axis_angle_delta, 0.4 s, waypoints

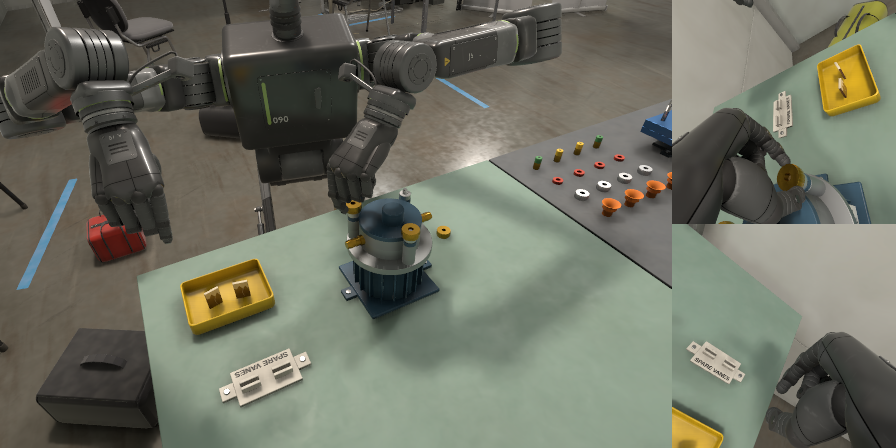R 564 -220 1050, 0 1 -100, 97 26 0, 7, tips 15 31 124, 15 63 125, 6 44 74, -10 40 66, -22 39 60. L 478 52 982, 1 1 -100, -57 82 0, 13, tips 17 -27 124, 15 -66 125, 6 -44 64, -10 -43 57, -22 -42 51. Base. Camera 1037 -51 1417, -76 10 -65, 17 98 -5

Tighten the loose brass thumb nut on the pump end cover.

right position: 0.0 0.0 -0.1; rotation: -0.71 0.70 -0.05 0.1; gripper: 0.7; thumb: -0.1 0.0 0.0; index: 0.0 0.0 -0.1; middle: 0.0 -0.1 -0.1; ring: 0.0 0.0 0.0; little: 0.0 0.0 0.0
left position: 0.1 0.1 -0.1; rotation: 0.00 0.01 -1.00 49.8; gripper: 0.0; thumb: -0.1 -1.2 -0.3; index: 0.2 0.9 -0.2; middle: 0.0 0.0 -0.1; ring: -0.1 -0.1 -0.1; little: 0.0 0.0 0.0
base: 0.0 0.0 0.0
